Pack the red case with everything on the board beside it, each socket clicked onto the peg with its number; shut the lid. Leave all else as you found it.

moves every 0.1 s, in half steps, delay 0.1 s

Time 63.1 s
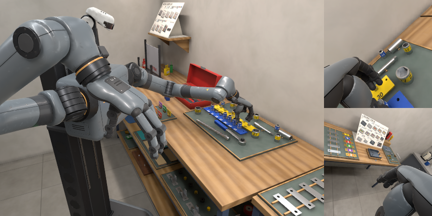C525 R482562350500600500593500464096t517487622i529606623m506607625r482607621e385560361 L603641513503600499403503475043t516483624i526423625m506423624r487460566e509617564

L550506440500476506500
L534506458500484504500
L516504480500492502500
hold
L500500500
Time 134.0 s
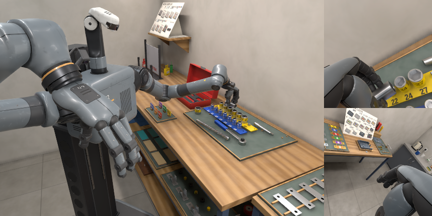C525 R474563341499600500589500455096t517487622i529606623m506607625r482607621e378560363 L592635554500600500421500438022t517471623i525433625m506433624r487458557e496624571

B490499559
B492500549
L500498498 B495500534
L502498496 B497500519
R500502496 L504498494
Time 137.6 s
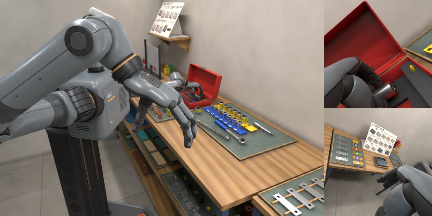C525 R497563357500600500597500475096t517487622i529606623m506607625r482607621e399560357 L560655622532594512414534463022t517472623i525433625m506433624r486457557e437628584

L496500500t500493498i500504499m500503499
L494500498t499500500i500499500m500499500r500501500
L494500498t499501500i500499500m500498500
L496498500t500501500i500498500m500498500
L498478500t500502500i500498500m500498500
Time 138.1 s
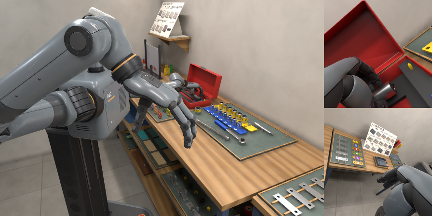C525 R497563357500600500597500475096t517487622i529606623m506607625r482607621e399560357 L559655622532594512414535463026t517473623i525431625m506431624r487458557e436629584

L502454496t500500501i500500501m500499500r500502510
L506432474500500502500t501494499i500504499m500503499r500502509
L512426446498500504500t501485496i499508498m500507498r500500504
L520450414498500506500t500499500i500502500m500500501r500500503
L526482390498500508500t499506501i500498501m500499501r500500502
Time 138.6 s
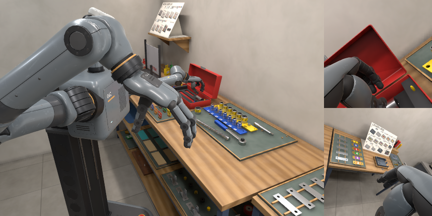C525 R497563357500600500597500475096t517487622i529606623m506607625r482607621e399560357 L561641614531594512413533462014t517465621i525436623m506434623r487459564e438626587

R502500500 L528498382496500510500e538510498
L530502380496500510500t500505501e546508498
L532502380496500508500e558508494
L536500380496500508500
L542502386496502510500
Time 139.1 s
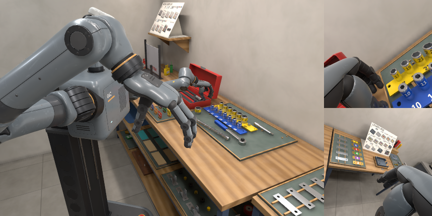C525 R497562357500600500597500475096t517487622i529606623m506607625r482607621e399560357 L569640581523597509411525461025t517474624i525433625m506432624r487460567e450628585

L552502390496502510500
L562502394496500510500
L570502398496500510500
L580500406496500510500
L588500412494500508500
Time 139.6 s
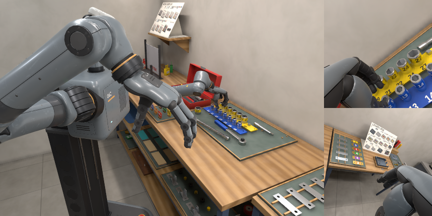C525 R497563357500600500597500475096t517487622i529606623m506607625r482607621e399560357 L585641552514599506409515461025t517474624i525433625m506432624r487460567e476629579

L594500418494502508500
L598500424496502508500
L602500428496500506500
L604502430496500506500
L600504434494502508500
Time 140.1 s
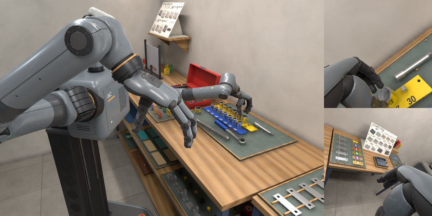C525 R497563357500600500597500475096t517487622i529606623m506607625r482607621e399560357 L611641531505600503408506460025t517474624i525433625m506432624r487460567e504623559

L592506438494502506500
L570514454496500504500
L544522472
L520518488
hold
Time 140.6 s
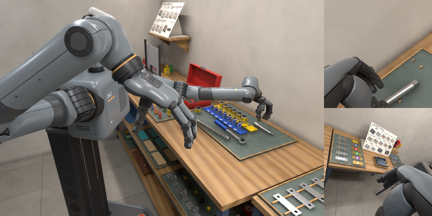C525 R497563356500600500597500475096t517487622i529606623m506607625r482607621e399560357 L629644518500600501408500461025t517474624i525433625m506432624r487460567e520610537

L502502502
hold
hold
L500516500
L500532500
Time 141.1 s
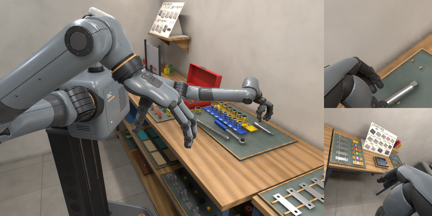C525 R497563356500600500597500475096t517487622i529606623m506607625r482607621e399560357 L630645518501600500408501461025t517474624i525433625m506432624r487460567e520610536

L500544500
L500546500
L500544498
L502536500
L500520500
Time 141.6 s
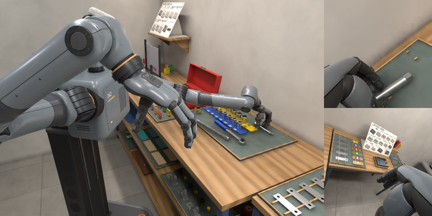C525 R497563357500600500597500475096t517487622i529606623m506607625r482607621e399560357 L630656518500600500408501461025t517474624i525433625m506432624r487460567e519612534

hold
L500506500500502502500
L500506500
L500506500500500500500
Lt500502500i500499500
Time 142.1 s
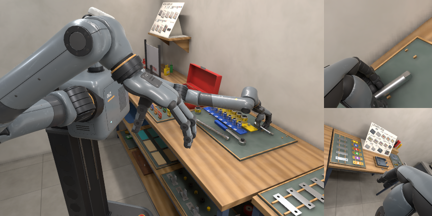C525 R497563357500600500597500475096t517487622i529606623m506607625r482607621e399560357 L630657518500600500408500462024t517473623i525433625m506432624r487460567e520612533

hold
Lt500498500i500503500m500502500
L498504500500500502500t500496500i500505500m500504500
L498502500m500504500
Lt500496500m500504500
Lt500497500i500501499m500505500
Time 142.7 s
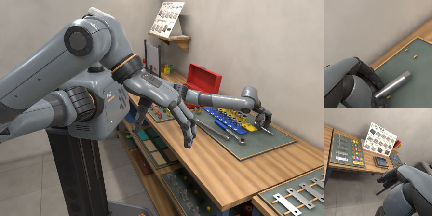C525 R497563357500600500597500475096t517487622i529606623m506607625r482607621e399560357 L630656518500600500408500461018t517470623i525435625m506436624r487460567e520612534

Lt500497500
Lt500497500m500499500
Lt501492498i500506499m500504498r500500499
Lt502482494i499511497m500509496r500500497
Lt503475489i499515495m500514493
